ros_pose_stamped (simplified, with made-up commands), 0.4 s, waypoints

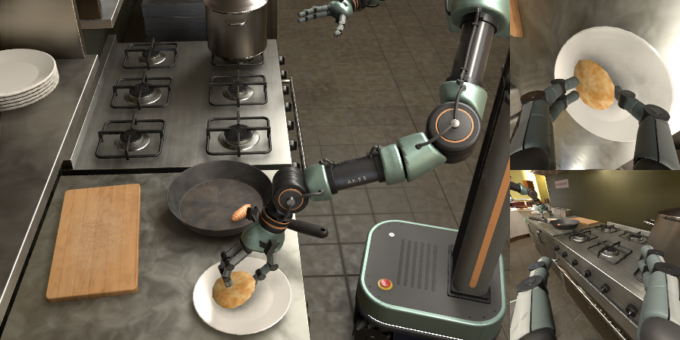R 487 -350 155, 46 88 -13, 89 -45 10, 126, tips 0 -75 146, 12 74 147, -12 74 147. L 454 662 39, 36 25 -90, -74 -51 -44, 47, tips 0 33 145, 12 -31 147, -12 -31 147. Camera 194 1445 974, 22 -75 -62, -96 -27 -1
right_pose: {position: {x: 0.4865, y: -0.3501, z: 0.1547}, orientation: {x: -0.622, y: -0.421, z: -0.581, w: 0.315}}
right_gripper: {position: 0.1261}
right_thumb: {thumb_x: 0.0000, thumb_y: -0.0749, thumb_z: 0.1456}
right_index: {index_x: 0.0115, index_y: 0.0736, index_z: 0.1467}
right_middle: {middle_x: -0.0115, middle_y: 0.0736, middle_z: 0.1467}
left_pose: {position: {x: 0.4539, y: 0.6624, z: 0.0393}, orientation: {x: -0.863, y: 0.452, z: -0.106, w: 0.201}}
left_gripper: {position: 0.0472}
left_thumb: {thumb_x: 0.0000, thumb_y: 0.0330, thumb_z: 0.1455}
left_index: {index_x: 0.0115, index_y: -0.0311, index_z: 0.1467}
left_middle: {middle_x: -0.0115, middle_y: -0.0314, middle_z: 0.1468}

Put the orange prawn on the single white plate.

right_pose: {position: {x: 0.4863, y: -0.3501, z: 0.1548}, orientation: {x: -0.622, y: -0.421, z: -0.581, w: 0.314}}
left_pose: {position: {x: 0.4425, y: 0.6549, z: 0.0420}, orientation: {x: -0.863, y: 0.452, z: -0.106, w: 0.201}}
left_gripper: {position: 0.0476}
left_thumb: {thumb_x: 0.0000, thumb_y: 0.0331, thumb_z: 0.1454}
left_index: {index_x: 0.0115, index_y: -0.0314, index_z: 0.1467}
left_middle: {middle_x: -0.0115, middle_y: -0.0322, middle_z: 0.1467}
